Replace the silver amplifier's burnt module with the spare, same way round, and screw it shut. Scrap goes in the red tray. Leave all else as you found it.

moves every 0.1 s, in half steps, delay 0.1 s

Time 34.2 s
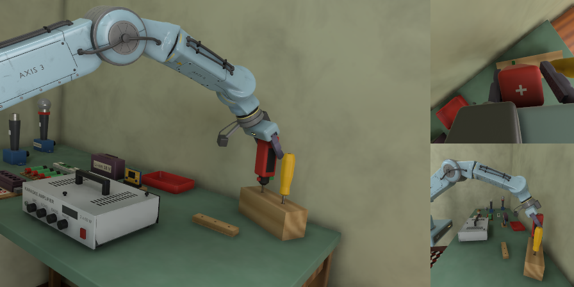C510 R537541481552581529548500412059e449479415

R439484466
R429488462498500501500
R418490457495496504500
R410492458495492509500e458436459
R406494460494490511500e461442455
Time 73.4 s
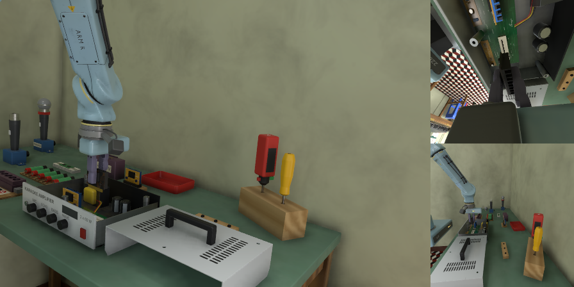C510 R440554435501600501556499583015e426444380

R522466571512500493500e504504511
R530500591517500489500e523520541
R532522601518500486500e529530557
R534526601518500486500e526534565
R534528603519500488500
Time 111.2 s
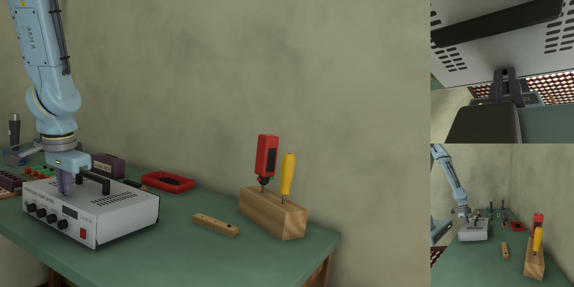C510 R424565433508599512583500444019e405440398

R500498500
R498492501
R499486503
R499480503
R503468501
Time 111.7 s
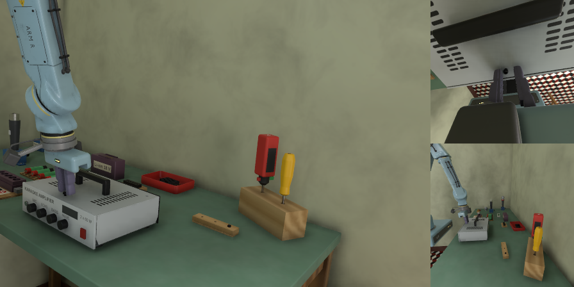C510 R423564433508599512583500444019e404439395

R510454503
R535450506
R567456512e522496463
R591462518
R602470518
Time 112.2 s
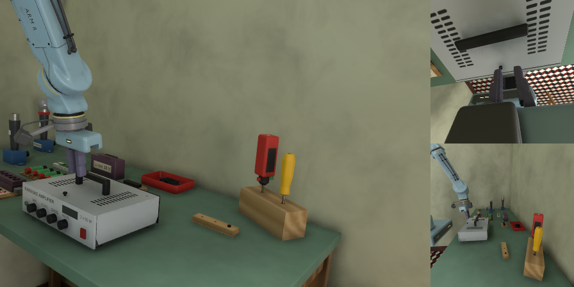C510 R434552435508599511583500444019e406437385

R604476517
R605482516
R606490518
R606500518500500500500
R604514517
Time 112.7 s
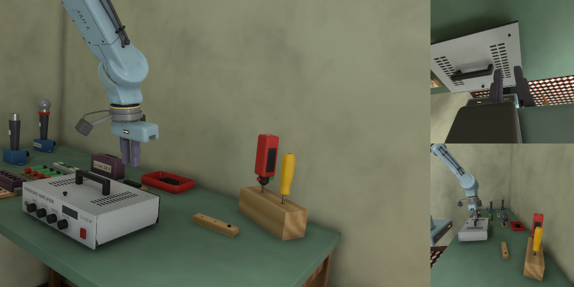C510 R462547439508599511583500444019e422443386

R602530518
R597544515
R590554516
R586560515
R585564513
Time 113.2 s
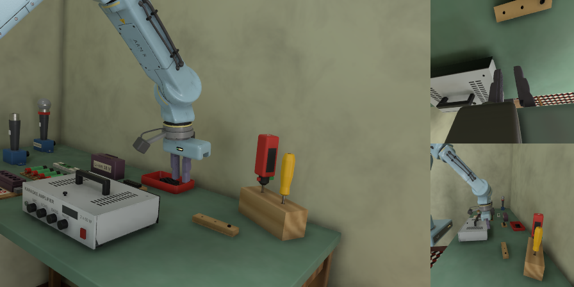C510 R489557442508599511583500444019e442458391

R585566513
R584564516
R579560516500498500500
R565550513
R542534509
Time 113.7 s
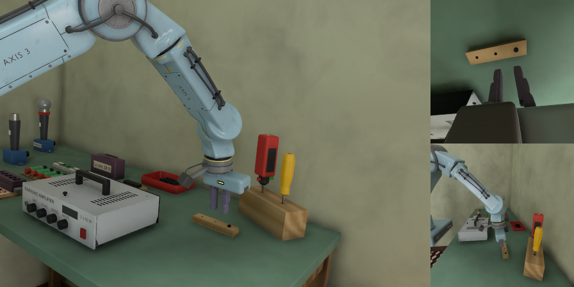C510 R511574445507599511583500444019e458478396

R517516506
R503502503
hold
hold
hold
hold
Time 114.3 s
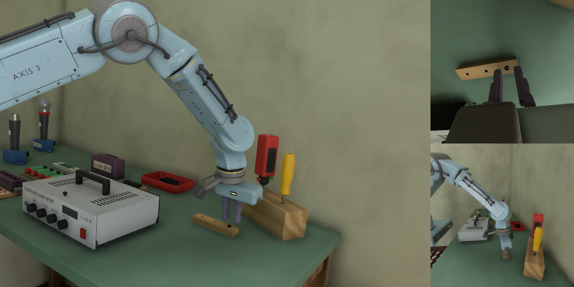C510 R515577446507599511583500444019e460481397

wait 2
R500508500
R499516498
R501520497
R505514496
R506508498
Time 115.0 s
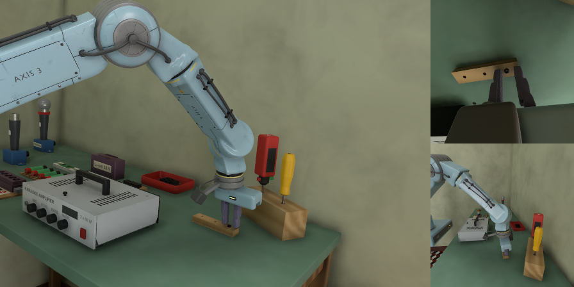C510 R515581446507599511583500444019e461482397

R502502499
hold
hold
R500500500500500500488
hold
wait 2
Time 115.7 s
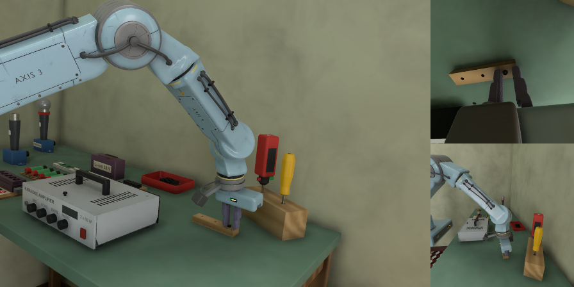C510 R516581446507599511583500444009e461483397

hold
hold
R500500500500500500497
R500496500
R500490500
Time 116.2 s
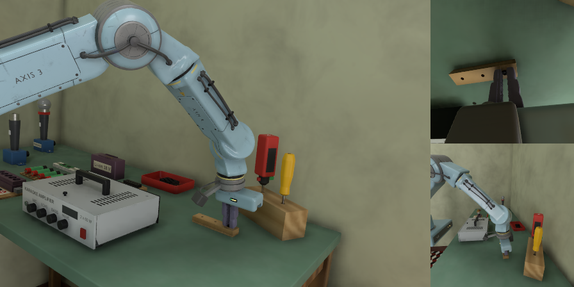C510 R516581446507599511583500444008e461483397

R500482500
R496476500
R478466500
R458458497
R439446498
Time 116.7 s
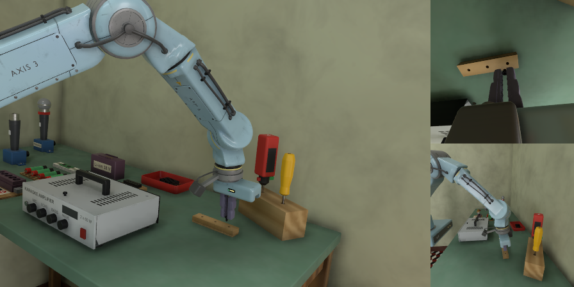C510 R511573445508599511583500444007e456475396

R426438497
R419438498
R414442495e441432481
R410452495e439438481
R408464496e439446488
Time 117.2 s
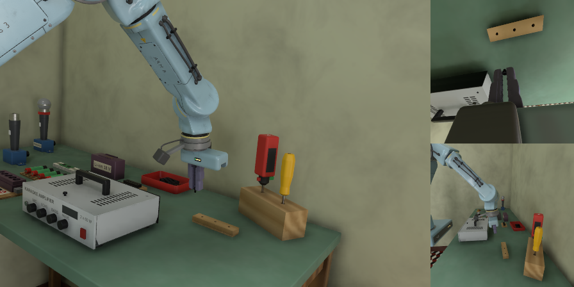C510 R489557445508599511583500444007e441457392

R404478497500500500500
R408492496
R425514495
R443530497
R470534499
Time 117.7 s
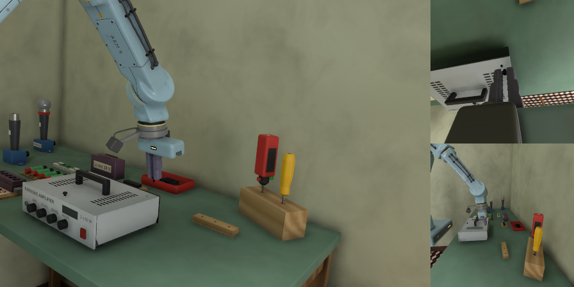C510 R467558445508599512583500444007e429449393

R489528500
R500518500
hold
hold
R500500500
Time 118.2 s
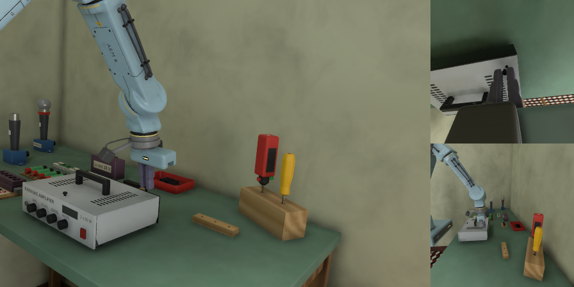C510 R466562445508599512583500444007e430450395

hold
R501504497
R505506496
R505508496
R502508499
R498508501
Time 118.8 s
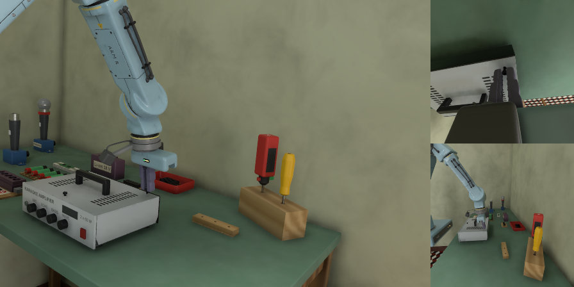C510 R466563444508599512583500444007e431451395

R498506501
R500506500
R500508500
R500508500
R500506500
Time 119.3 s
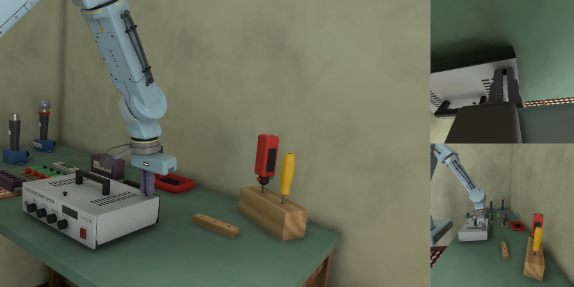C510 R466565444508599512583500444007e431451396

R500504500
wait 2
R500504500500502500540
R500504500500502500540
R500504500500500500540
R500504500500500500537
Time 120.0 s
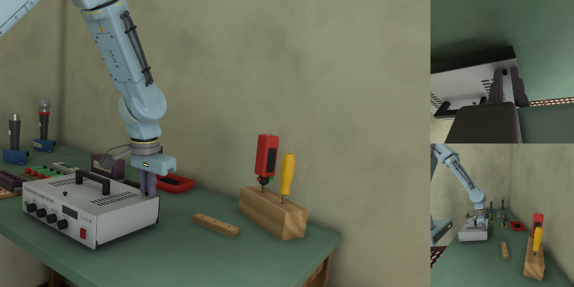C510 R466565444508599511583500444026e431452396

hold
hold
hold
hold
R500496500
R498492501
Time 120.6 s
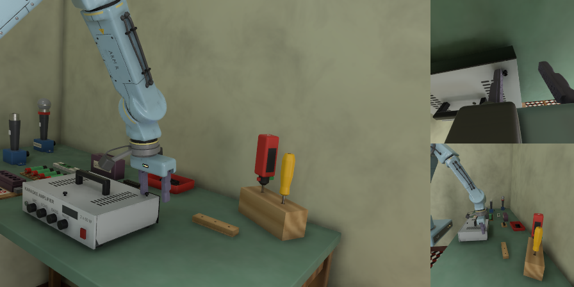C510 R466566444508599511583500444057e431452396

R496484501
R496478501
R510474509504502499500
R535472523509508494500
R560468536513516489500
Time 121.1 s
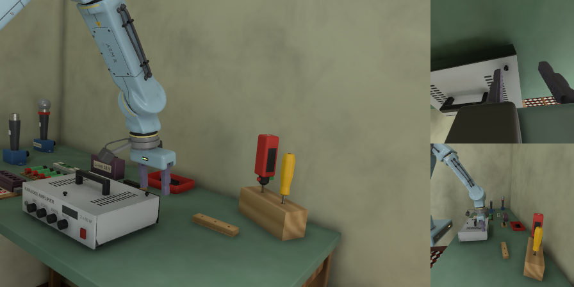C510 R467560445509599513582500443057e430450394

R575462548517520484500
R583464551520522481500
R590470552520524481500
R590480552520524479500
R592486552519524477500
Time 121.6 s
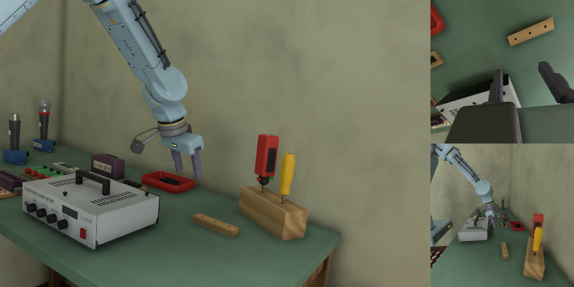C510 R489551458528593525569499427057e431453400

R592496554519524477500
R592506554519524477500
R584512548517522478500
R570512541513520480500
R548508528509514486500
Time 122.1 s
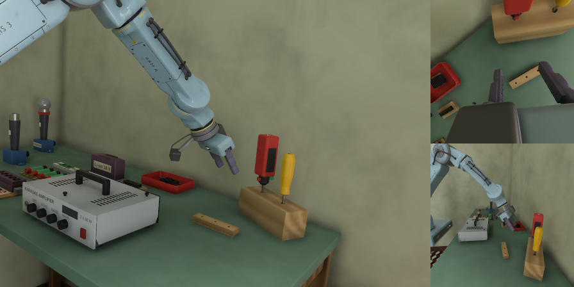C510 R513552471551580531552500414057e434464416

R522504513
R504502500
hold
hold
hold
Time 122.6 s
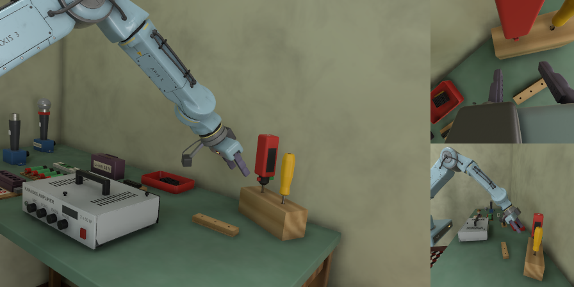C510 R517553474556577531548500412057e434466419

hold
R502502499
R501502497
hold
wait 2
R513508499500500500464
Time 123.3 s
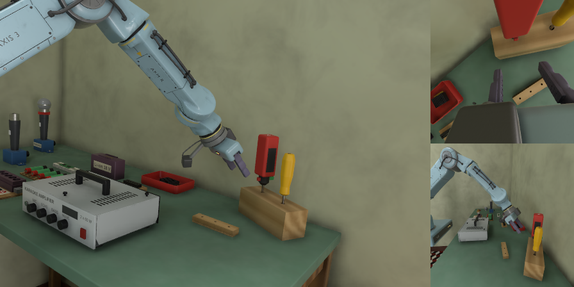C510 R517553473556577531548500412057e434467419

R526516496
R536522494
R541524494500498500500
R540522499
R537516500
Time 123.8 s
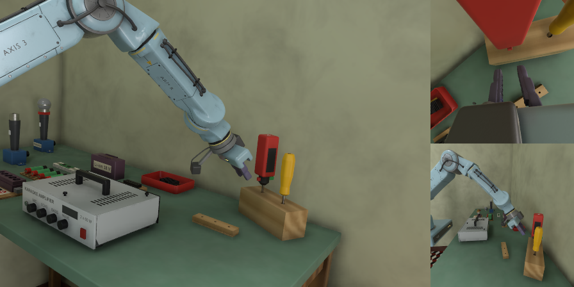C510 R526558472556577531549500413021e442473417

R528508506
R521504509
R516500509
R513500506
hold
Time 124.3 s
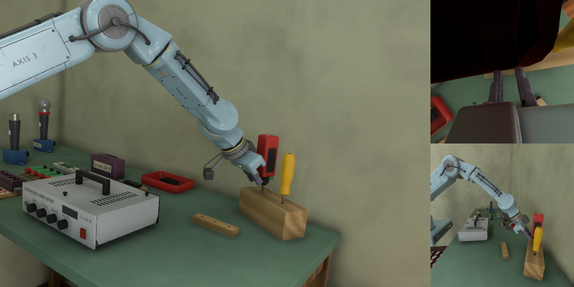C510 R532560473556577531549500413021e447478417

R501500502
hold
hold
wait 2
R501498502
hold
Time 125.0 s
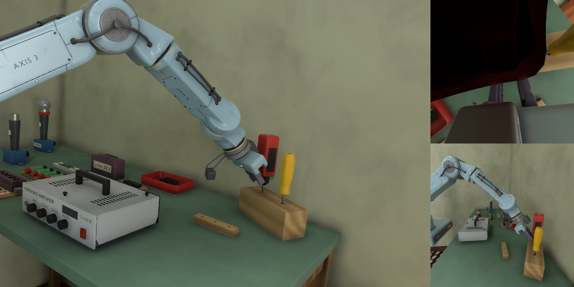C510 R533560474556577531549500413021e447478417

hold
hold
R499500498500500500480
R501500497
hold
R501502497
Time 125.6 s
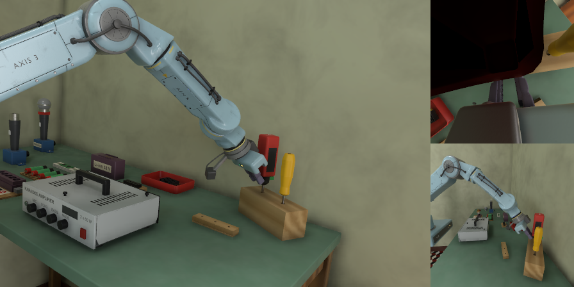C510 R533559474556577531549500413009e447478417

R497504497
R493504494
R486502493
R486500491
R489500494
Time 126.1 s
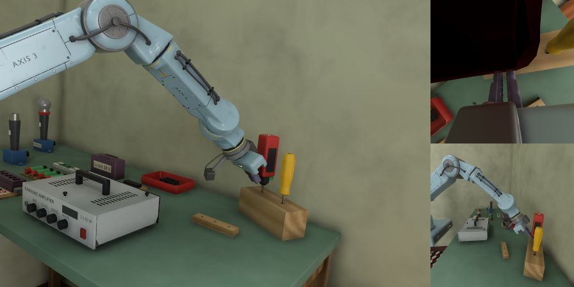C510 R531559472556577531549500413007e445476417

hold
R500500500
hold
R500500500500500500540
R498500501500500500540
R496498501500500500540
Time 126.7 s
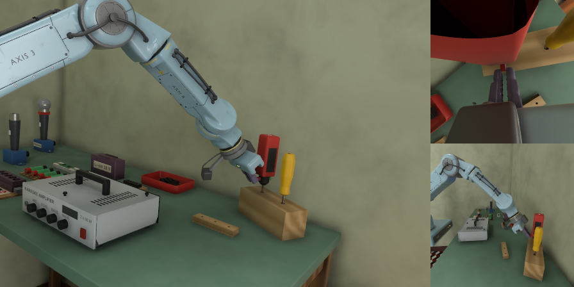C510 R530559472556577531549500413012e445476417

R488494498500500500540
R480488493
R471472492
R471456497498500505500
R482440509497500508500
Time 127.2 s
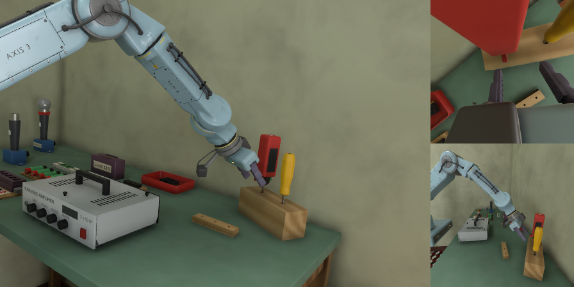C510 R525555471556577531549500413058e440470415

R494434517495500509500e500482478
R497440520495498509500e504492483
R500450515496498506500e503496490
R500472511e501498497
R501490504501500502500
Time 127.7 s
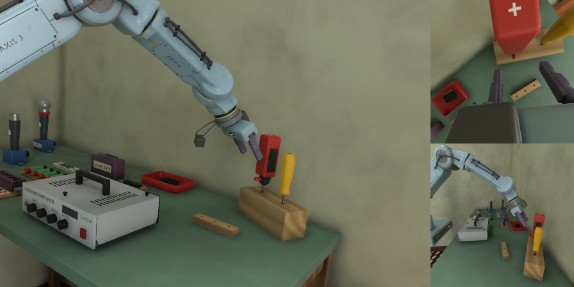C510 R524540475550582528549500413058e440467412

hold
hold
R514502507500502500500
R529504514500504500500
R540506519500504500500
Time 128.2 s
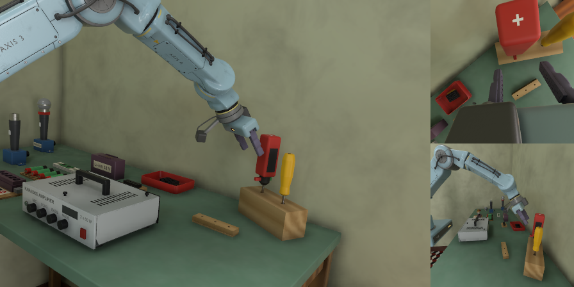C510 R526539476550582528548500412058e442470413

R542506520500504500500
R542506518
R537504518
R529502514
R520502512
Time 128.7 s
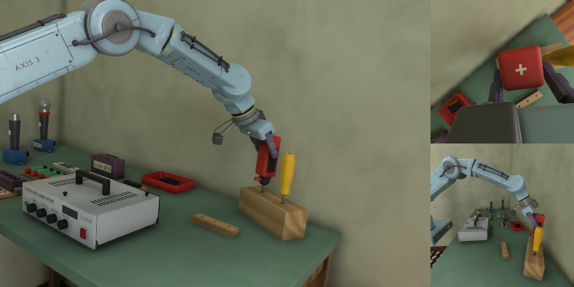C510 R537541480551582527546500411058e449481417

R511500506
hold
hold
hold
R502500499500500500460
R503500497500500500460
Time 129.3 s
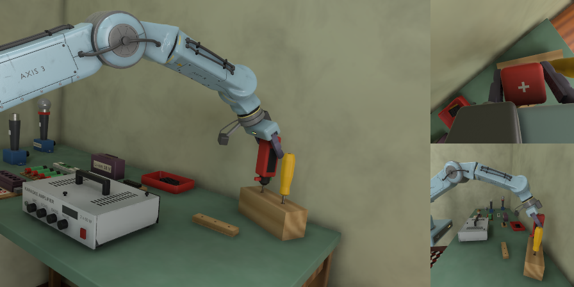C510 R539541481551582527546500411058e450484418

R503500497500500500460
R501496497500500500460
R500474500500500500490
R500448500500500500490
R498422501499500498490
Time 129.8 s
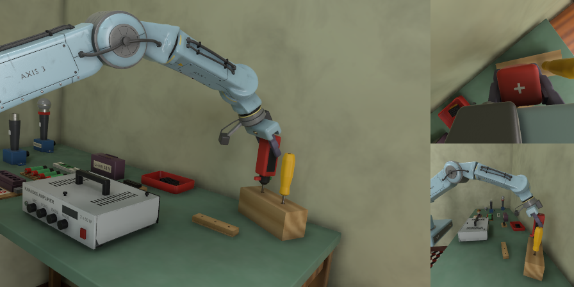C510 R539538481550582527546500411042e450483417

R496414500
R484410493
R470420484
R452448476
R439482471
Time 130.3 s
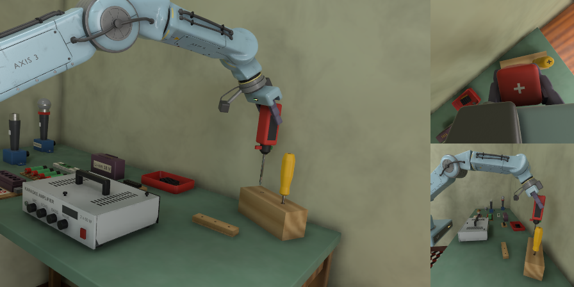C510 R535517479551582526546500411041e443471413

R431496467
R417496460
R407498455500498500500
R402498453
R402500453
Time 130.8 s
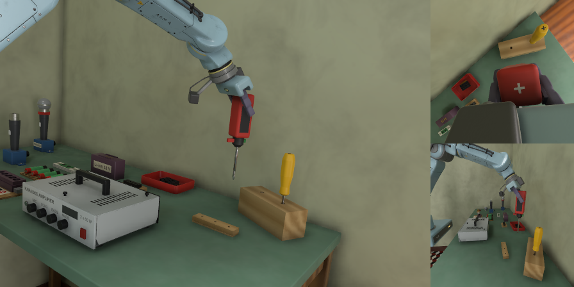C510 R513516469551581528547500412041e425450403

R400498454
R400498454
R399500452
R402500453
R403500457
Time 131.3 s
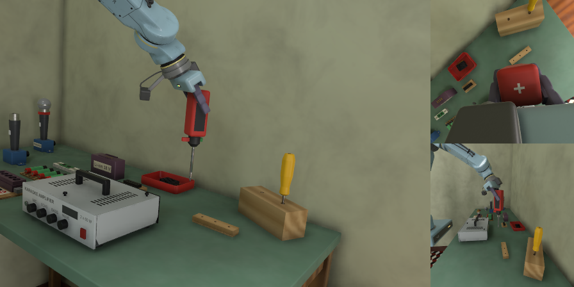C510 R485516457551581528547500412041e403437392

R413504459500498500500
R431512467
R455518479
R480514493
R493502499
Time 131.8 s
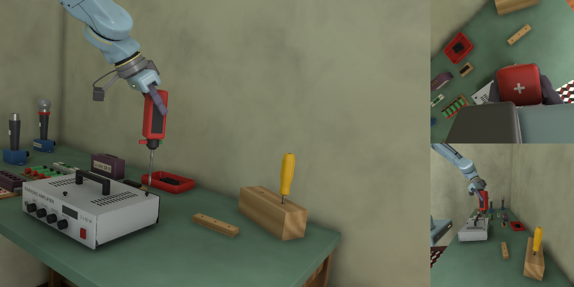C510 R467519449551581528548501412041e393434385

hold
hold
R504504500
R506510500
R504512499
